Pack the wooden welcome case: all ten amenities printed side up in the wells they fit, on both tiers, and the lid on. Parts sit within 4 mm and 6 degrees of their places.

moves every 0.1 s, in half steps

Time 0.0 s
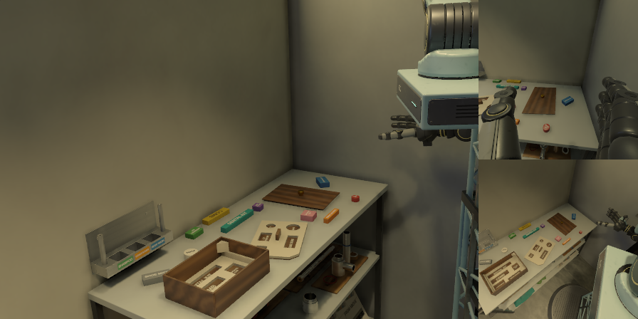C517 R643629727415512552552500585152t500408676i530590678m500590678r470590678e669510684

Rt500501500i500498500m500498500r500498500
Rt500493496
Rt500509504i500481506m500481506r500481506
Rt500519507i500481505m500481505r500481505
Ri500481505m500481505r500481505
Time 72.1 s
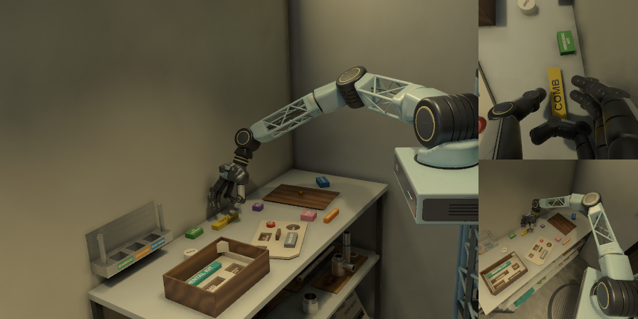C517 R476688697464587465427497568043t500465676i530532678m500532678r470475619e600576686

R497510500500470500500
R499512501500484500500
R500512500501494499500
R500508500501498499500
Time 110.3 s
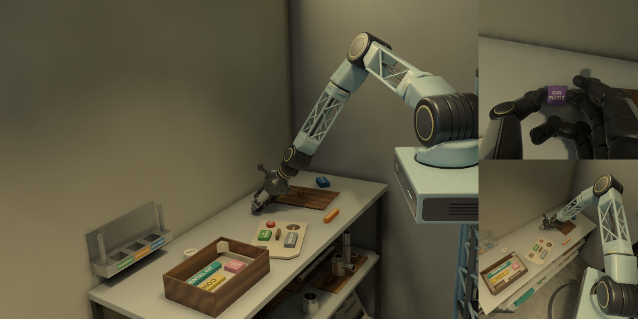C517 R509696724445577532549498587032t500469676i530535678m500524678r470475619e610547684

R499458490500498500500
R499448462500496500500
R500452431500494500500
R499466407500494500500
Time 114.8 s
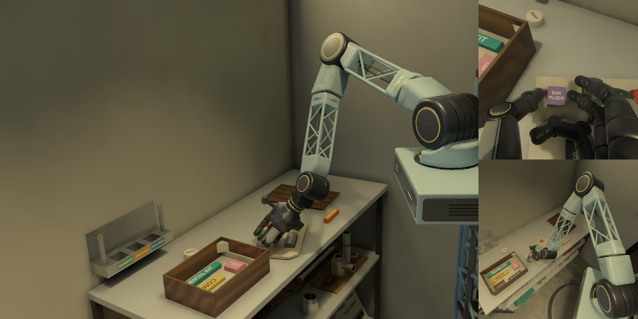C517 R509695636440577520528497596041t500462676i530539678m500527678r470475619e585545676

Rm500505501
Rt500497500m500505501
Rm500505500
Rm500504500
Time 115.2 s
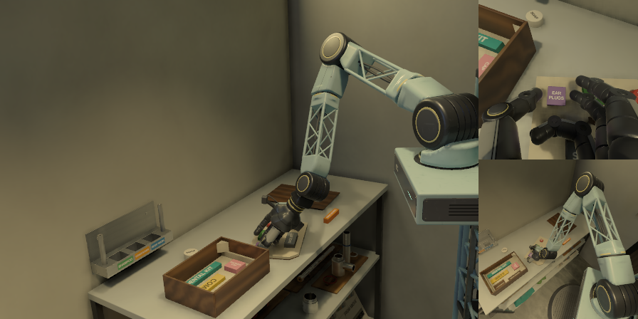C517 R509695636440577520528497596051t500458676i530540678m500533678r470475619e585545676

Rm500504500
Rm500505500
hold
Rm500504500
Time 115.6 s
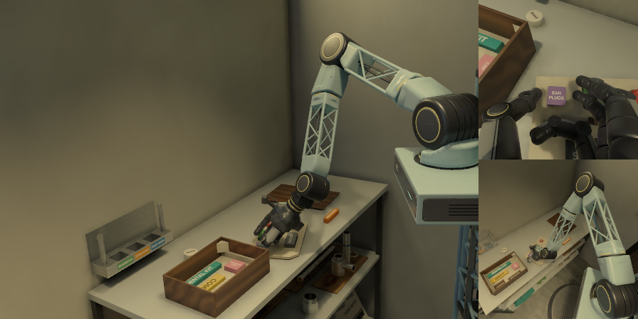C517 R509695636440577520528497596056t500458676i530540678m500538678r470475619e585545676

R500496500m500503500
R500480500
R497458500
R484436498
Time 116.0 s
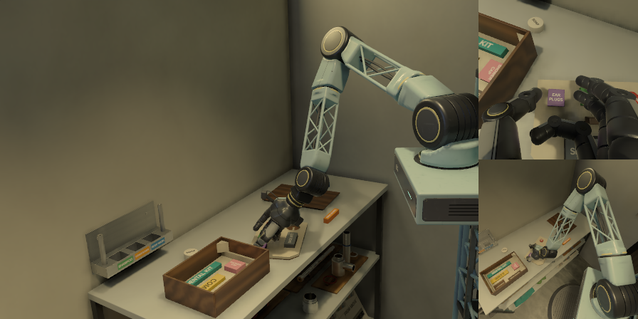C517 R508689636440577520529497596059t500458676i530540678m500540678r470475619e586540675

R468420498499502499500
R441424496497504497500e473414448
R418440495499506496500e453432442
R401462495499506496500
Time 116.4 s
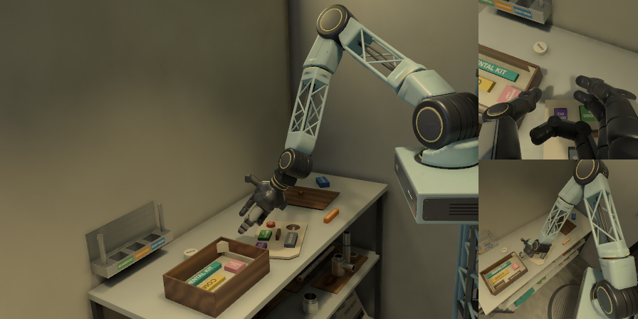C517 R494674636442579521532498595059t500458676i530540678m500540678r470475619e581523665

R395476495499506496500
R393486495500506497500
R393496495500508497500
R394508496499508496500
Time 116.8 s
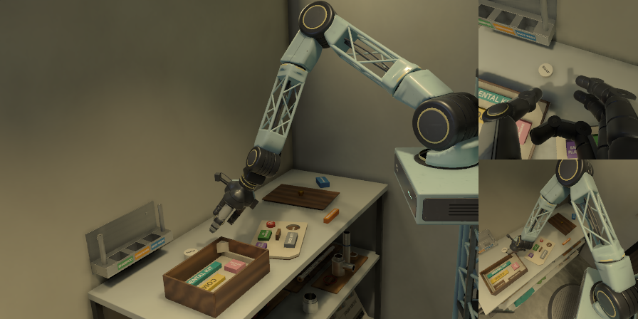C517 R471672635445580523536498593059t500458676i530540678m500540678r470475619e564519652

R395518495499506496500
R404534495499506496500
R415548495499506499500e431554469
R441560496499504499500e449564487
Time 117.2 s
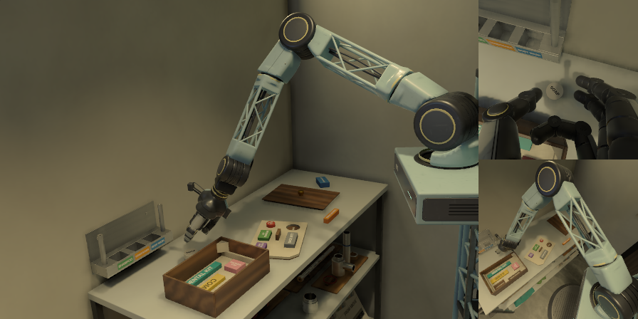C517 R450681633448582524540499592059t500458676i530540678m500540678r470475619e548526642

R469562502e466564502
R489548500e481550509
R499530501e493532510
R501516501e498518507
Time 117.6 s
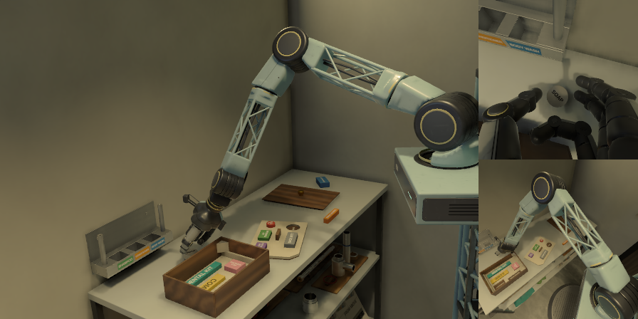C517 R448689633449582524541498591059t500458676i530540678m500540678r470475619e543536642

R503510500e498510504
Re500504503
hold
hold
hold
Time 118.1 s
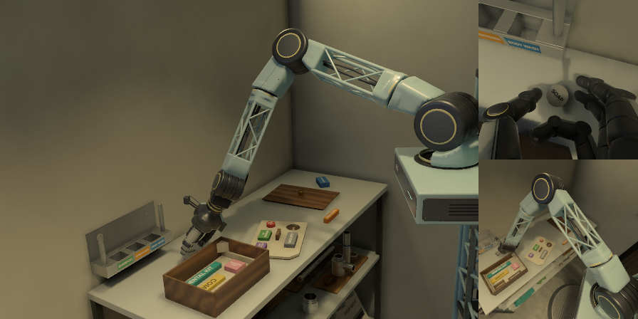C517 R448691633448582524541498591059t500458676i530540678m500540678r470475619e542537643

hold
R499512501
R499526501501502499500
R500530500
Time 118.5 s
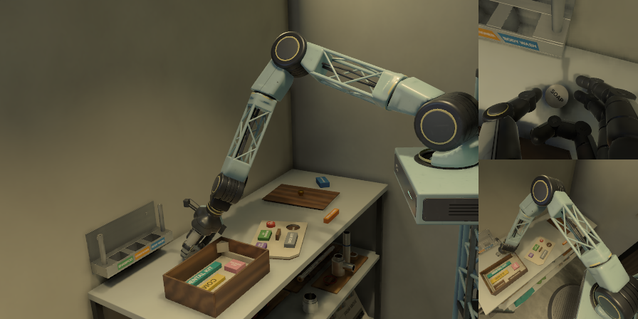C517 R448694634449582525541498591059t500458676i530540678m500540678r470475619e541540642

R500524497500500500500
R501512499
hold
R500500500
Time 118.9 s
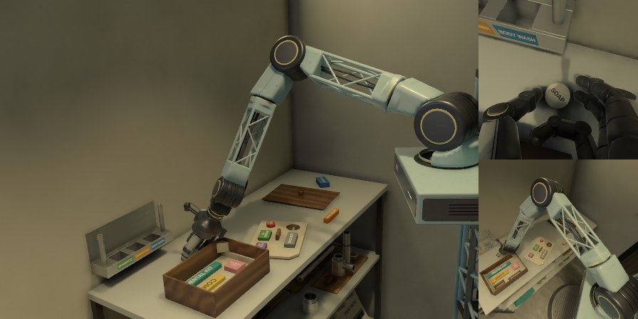C517 R448697633449582525541498591059t500458676i530540678m500540678r470475619e541543643

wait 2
Rt500507500m500495500
hold
Rt500507500m500495500
Rm500495500
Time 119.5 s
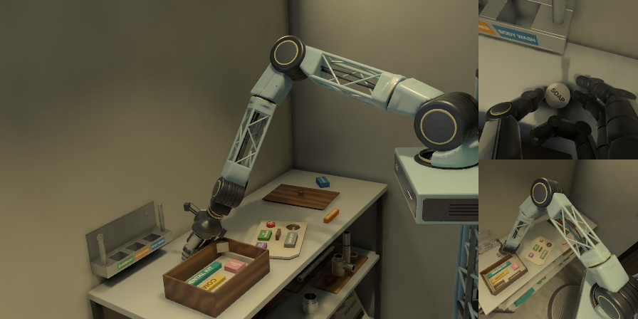C517 R448697633449582525541498591049t500463676i530540678m500536678r470475619e541543643

Rt500502500m500495500
hold
Rt500501500m500495499
Rt500502500m500494499
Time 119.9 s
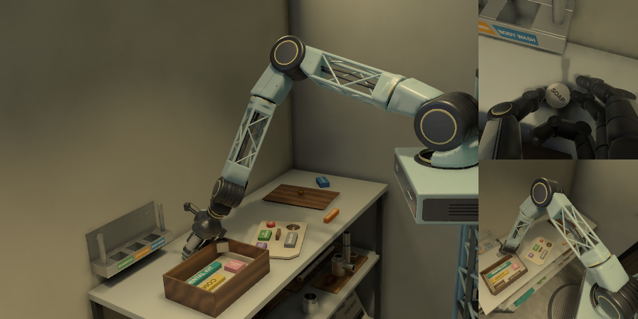C517 R448697633449582525541498591044t500464676i530540678m500532678r470475619e541543643

Rt500503500m500494499
Rt500504500m500494499
Rt500505499
Rt500506499
R500498500
R500480500
R504460502
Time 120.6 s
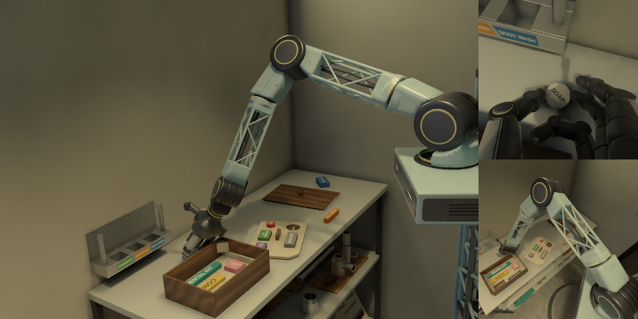C517 R448695633449582525541498591043t500465676i530540678m500532679r470475619e541541643

R521438508
R541430517500502500500e544428508
R563438528e557436523
R583456535500502500500e566450534
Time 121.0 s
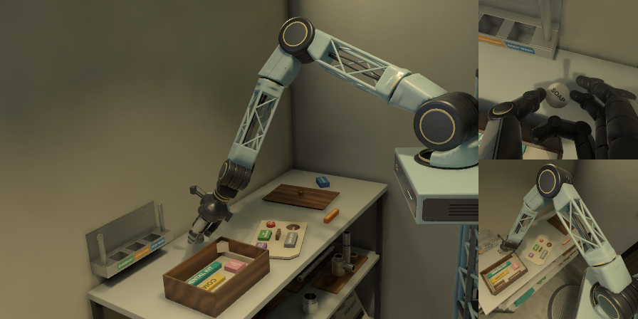C517 R456682637449582525542498591043t500465676i530540678m500532679r470475619e549528645

R594474540500504500500e570464544
R595486542e570476547
R597496540499504499500e571484548
R597500543e572490547
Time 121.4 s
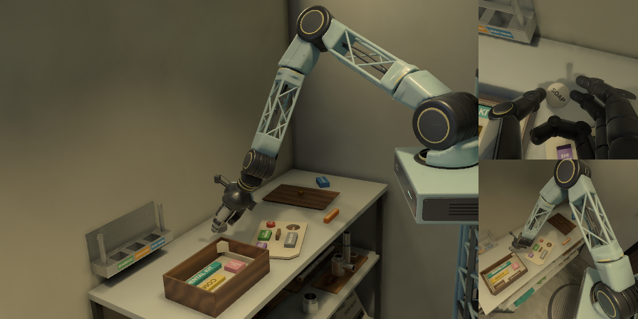C517 R477678646450582527544498590043t500465676i530540678m500532679r470475619e565522654

R597500543500504500500e574492546
R597500540e577494543
R597500540500504500500e578494539
R597502540e580494537
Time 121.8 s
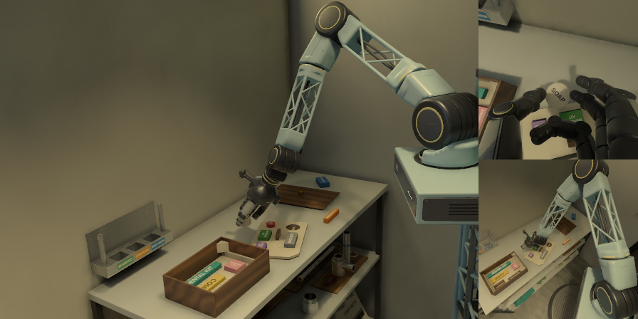C517 R498678655450582528547498588043t500465676i530540678m500532679r470475619e582520664

R597502540501504499500e583496534
R595500542e586496532
R595502542500504500500
R595506542
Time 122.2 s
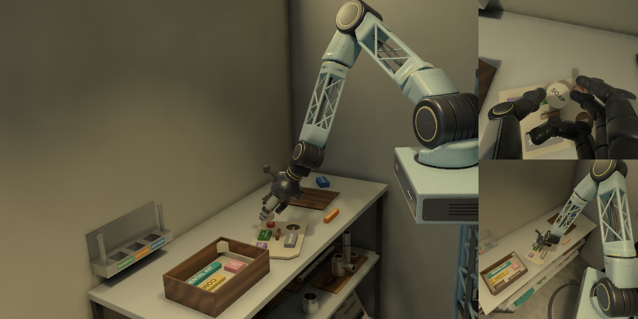C517 R519678664451582530549497587043t500465676i530540678m500532679r470475619e600520671

R594518540499504499500
R588526537
R569536529500502500500
R546544519500502500500
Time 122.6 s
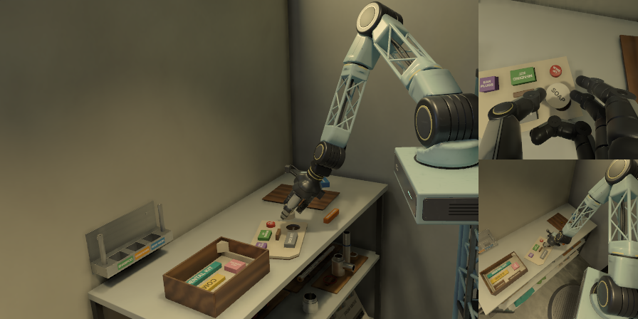C517 R537684672452582530550498586043t500465676i530540678m500532679r470475619e617524677

R522540509
R506528503
R500514500
R500508500
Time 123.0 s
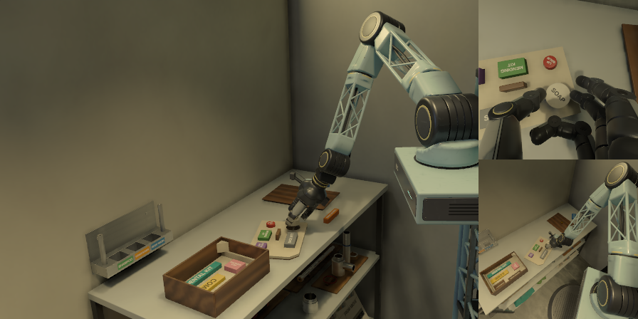C517 R540690673452583531551497586043t500465676i530540678m500532679r470475619e619531680

hold
hold
hold
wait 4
R499504499
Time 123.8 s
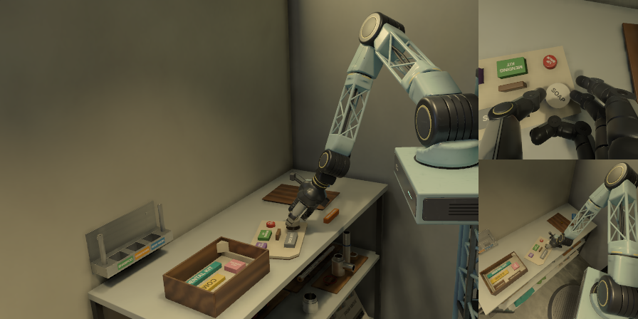C517 R540691673453583531551497586043t500465676i530540678m500532679r470475619e619531680

R499510499
R500514497
R501514499
R500510500
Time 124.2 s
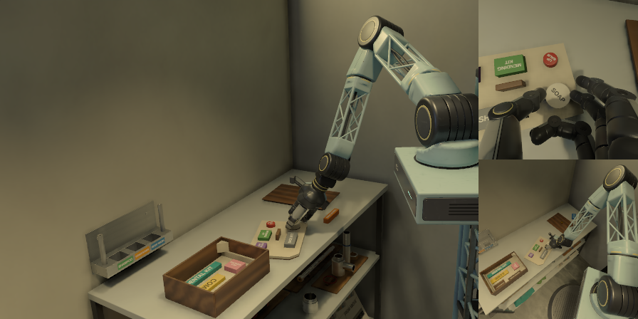C517 R540694673453583531551497586043t500465676i530540678m500532679r470475619e618534681

R500508500
hold
hold
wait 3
Rt500492500i500507501m500507501
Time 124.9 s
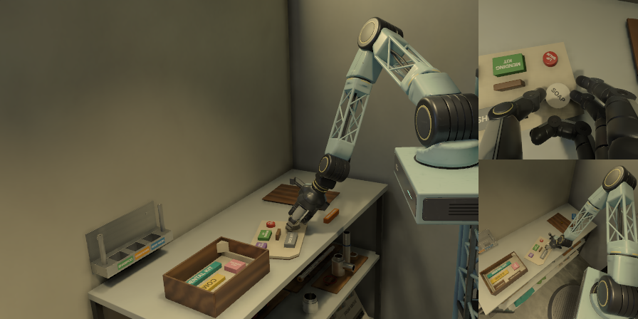C517 R540694673453583531551497586043t500465676i530540678m500532679r470475619e618535682

hold
Rt500492500i500507500m500507501
Rt500494500i500507500m500507501
Rt500497500i500507500m500507501
